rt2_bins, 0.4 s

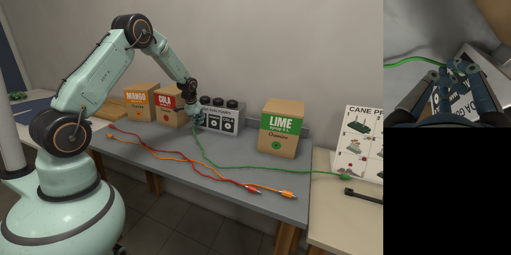R 614 -81 62, 36 0 -93, 93 0 36, 17, tips 0 28 102, 9 2 146, -11 -4 146. Base. Camera -275 -561 532, 78 45 -44, 49 -87 -2

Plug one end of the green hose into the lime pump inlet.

0 128 128 128 128 128 128 210 128 128 128 132 132 130 123 139 131 128 128 128
